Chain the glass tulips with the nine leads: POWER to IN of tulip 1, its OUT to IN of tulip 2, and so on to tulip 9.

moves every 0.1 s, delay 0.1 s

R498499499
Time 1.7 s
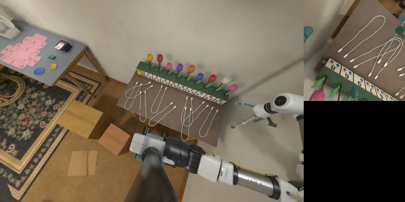C569 R648691294500600500404500528175t500404700i583548700m417548700e632623206 E516569

E495500
E481499
E460498
E435498
R499498500 E411497
E388496
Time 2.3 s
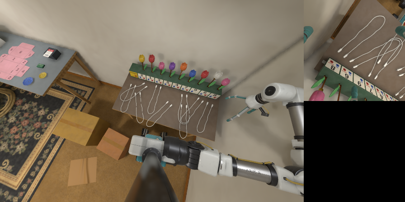C569 R639691313500600500401500514175t500404700i583548700m417548700e635623224 E509568

E367495
E349494
E334494
E324493
E317493
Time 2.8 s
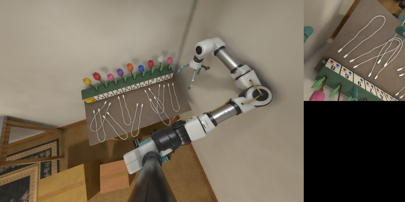C568 R569691380500600500411500455175t500404700i583548700m417548700e617623305 E474567

E315493
E316493
E322494
E331494
E345494
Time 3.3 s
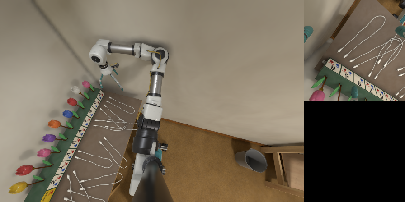C566 R406692368500600500496500400175t500404700i583548700m417548700e495624374 E413565

E362495
E383496
E405497
E430497
E456498
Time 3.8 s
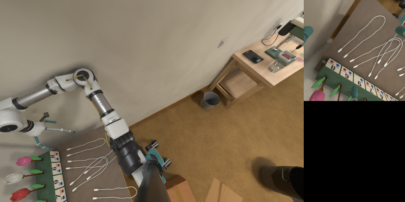C564 R341692274500600500563500422175t500404700i583548700m417548700e404624337 E371563

hold
hold
hold
hold
hold
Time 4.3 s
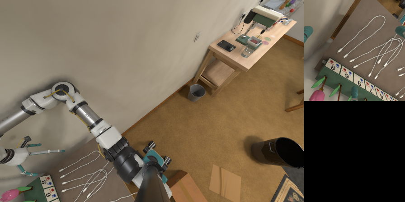C564 R337692250500600500574500433175t500404700i583548700m417548700e390624322 E362563

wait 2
R502495500e502493500
R502488500e505477498
R502478500e507462497
R503473499e508453496
R503473499e507454495
R502480500e507462495
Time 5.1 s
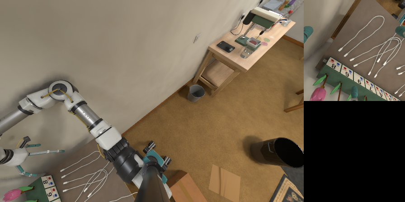C564 R337692250500600500574500433175t500404700i583548700m417548700e391619320 E362563

R501489500e505476496
hold
R501498500
hold
hold
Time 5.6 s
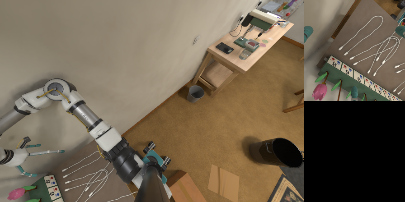C564 R336692249500600500574500433175t500404700i583548700m417548700e393613318 E362563

B499500503
B494499511
B488497523
B482495535
B476494547
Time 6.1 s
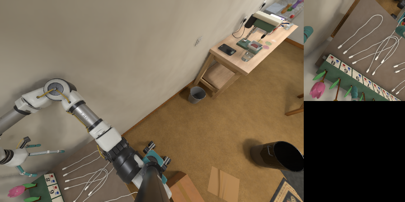C563 R336692250500600500574500433175t500404700i583548700m417548700e393613319 E362563

B471493557
B467492565
B464491571
B461490576
B460489579
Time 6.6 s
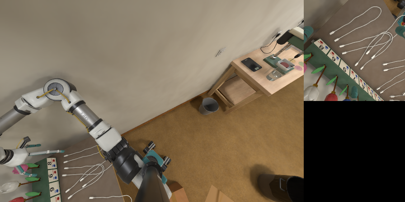C563 R336692250500600500574500433175t500404700i583548700m417548700e392613317 E362563

B460488580
B461489578
B463490575
B465491569
B469492562
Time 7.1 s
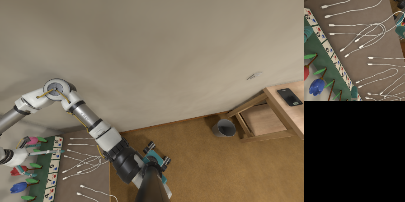C564 R336692250500600500574500433175t500404700i583548700m417548700e391613317 E362563

B473493552
B479495542
B484496531
B491498519
B497500509
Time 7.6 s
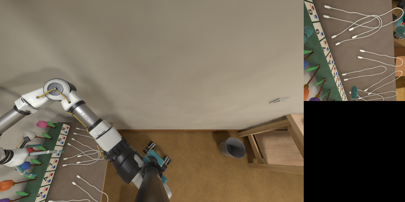C564 R336692249500600500574500433175t500404700i583548700m417548700e393613318 E362563

B505502511
B512504523
B519507539
B524511553
B529513564
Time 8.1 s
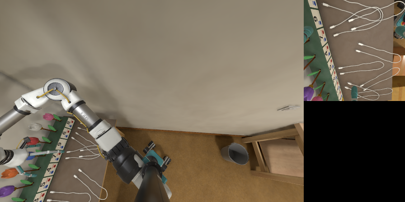C564 R336692248500600500574500433175t500404700i583548700m417548700e393612316 E362563

B532514570
B533514573
B532514572
B530513566
B526511557
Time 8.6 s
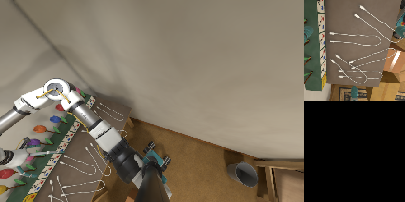C564 R337692249500600500574500433175t500404700i583548700m417548700e394612317 E362563

B521508545
B514505531
B506502515
hold
hold
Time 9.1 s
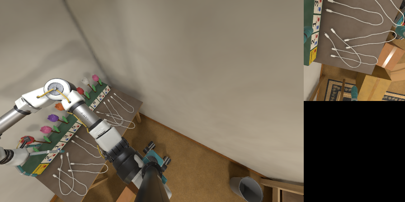C563 R336692251500600501574500433175t500404700i583548700m417548700e394613320 E362563

hold
hold
hold
hold
hold
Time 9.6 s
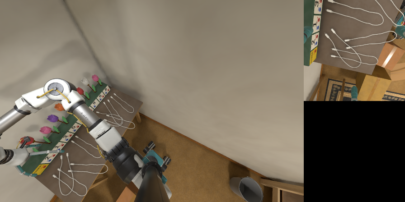C564 R336692250500600500574500433175t500404700i583548700m417548700e394613318 E362563

hold
hold
E505500
E523501
E552502
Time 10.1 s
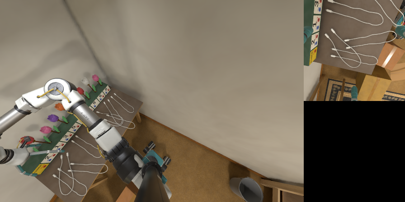C564 R336692251500600500573500432175t500404700i583548700m417548700e394613319 E363563

E586504
E617505
E638506
E648507
E645507
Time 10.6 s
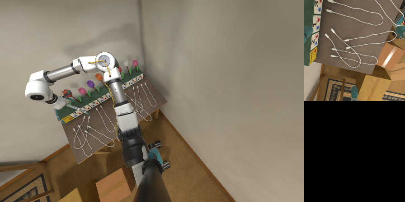C565 R366692329500600500530500405175t500404700i583548700m417548700e450612359 E393564

E629506
E602504
E566503
hold
hold
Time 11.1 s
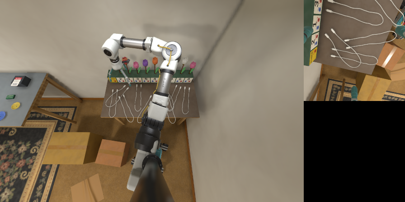C566 R436691385500600500475500403175t500404700i583548700m417548700e523612366 E425566

hold
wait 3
Rt500504500i496498500m504498500
Rt500508500i492496501m508495501
Rt500527506i475485507m525485507
Rt500530506i474485506m526485506
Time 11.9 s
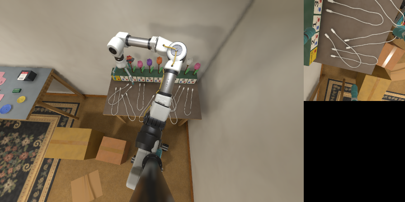C567 R443691388500600500470500405165t500411700i577545700m423544700e529612365 E428566

Rt500530504i474485504m526485504
Rt500530501i474485501m526485501
Rt500530499i474485499m526485499
Rt500529497i476486498m524487498
Rt500529495i483490496m517490496
